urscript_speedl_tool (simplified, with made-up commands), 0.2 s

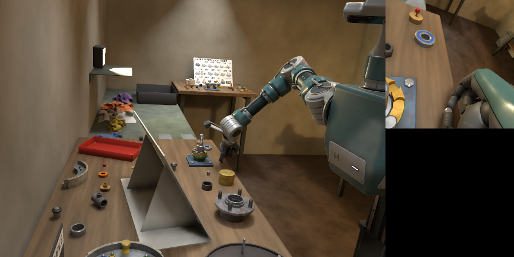R 176 547 1327, -14 99 4, 34 1 94, 1, tips 18 34 106, 19 56 108, 6 43 68, -9 40 60, -21 40 54. Base. Camera 555, 2 29 96, 100 -8 0

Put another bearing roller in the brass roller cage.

speedl(in_tool([0.009, -0.001, -0.034, 0.00, 0.00, 0.00]), a=5)
rq_move(255)
set_thumb([-0.001, -0.005, 0.001])
set_index([0.000, 0.000, 0.000])
set_middle([-0.004, 0.000, -0.010])
set_ring([0.000, 0.005, -0.005])
set_little([-0.003, -0.001, -0.008])
set_base([0.000, 0.000, 0.00])
